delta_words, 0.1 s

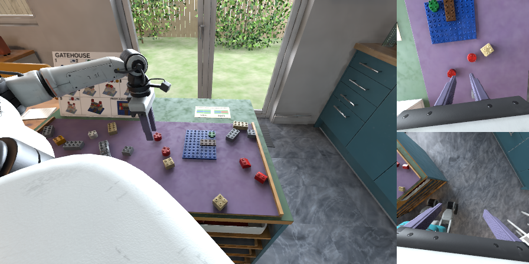R 396 156 -90, 0 100 0, 67 0 -74, 128. L -178 424 484, 1 100 0, -1 0 -100, 42. Base. Head 48 41. Camera 503, 0 66 76, 100 0 0

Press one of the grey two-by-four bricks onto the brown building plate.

R right 0 tipaway 0 L left 59 near 2 ccw 1 E500500
